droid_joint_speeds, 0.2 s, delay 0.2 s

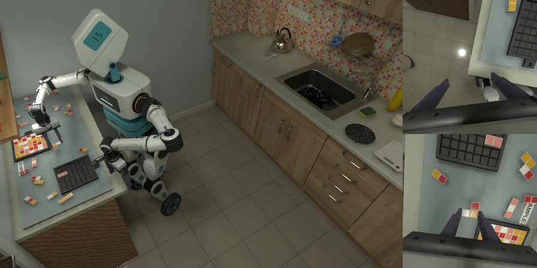R joints 65 55 -66 115 78 -99 -18, 410 -249 74, 0 -1 -100, 96 -26 0, 48. L joints 119 65 -123 130 95 -78 61, 341 270 106, 0 0 -100, 0 -100 0, 128. Torso joints 393. Base. Camera 706 1091 1256, -55 -43 -72, -63 78 1

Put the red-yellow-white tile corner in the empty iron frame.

[0.15, -0.88, -0.18, -0.33, -0.12, -0.11, 0.57, 0.70, 0.01, 0.01, 0.00, 0.00, 0.01, -0.01, -0.01, 0.00, -0.004, 0.000, 0.000, 0.00]
